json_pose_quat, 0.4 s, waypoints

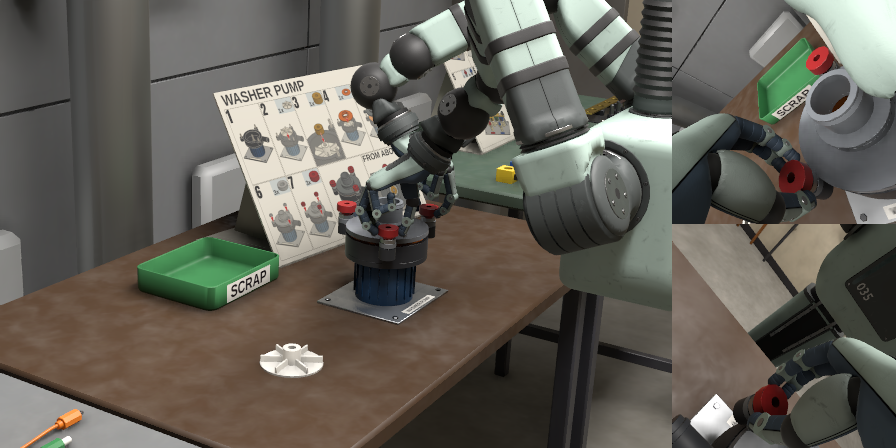R 392 -53 137, 0 -1 -100, -100 -5 0, 25, tips 15 19 105, 19 56 105, 4 56 105, -8 36 47. L 393 70 137, -1 0 -100, -94 -34 1, 25, tips 12 -20 105, 20 -57 105, 5 -59 105, -9 -36 47. Base. Camera -331 1405 643, 49 -81 -32, -85 -53 3
{"right": {"position": [0.392, -0.053, 0.137], "rotation": [0.003, 0.723, -0.690, 0.005], "gripper": 0.025, "thumb": [0.015, 0.019, 0.105], "index": [0.019, 0.056, 0.105], "middle": [0.004, 0.056, 0.105], "ring": [-0.008, 0.036, 0.047]}, "left": {"position": [0.393, 0.070, 0.137], "rotation": [0.002, 0.818, -0.575, -0.003], "gripper": 0.025, "thumb": [0.012, -0.020, 0.105], "index": [0.020, -0.057, 0.105], "middle": [0.005, -0.059, 0.105], "ring": [-0.009, -0.036, 0.047]}, "base": [0.000, 0.000, 0.000]}

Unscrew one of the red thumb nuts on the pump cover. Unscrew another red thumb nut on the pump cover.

{"right": {"position": [0.391, -0.052, 0.137], "rotation": [0.004, 0.723, -0.691, 0.007], "gripper": 0.037, "thumb": [0.013, 0.013, 0.104], "index": [0.020, 0.063, 0.105], "middle": [0.005, 0.062, 0.105], "ring": [-0.008, 0.035, 0.051]}, "left": {"position": [0.393, 0.071, 0.137], "gripper": 0.037, "thumb": [0.012, -0.015, 0.105], "index": [0.020, -0.064, 0.105], "middle": [0.005, -0.064, 0.105], "ring": [-0.009, -0.035, 0.051]}}
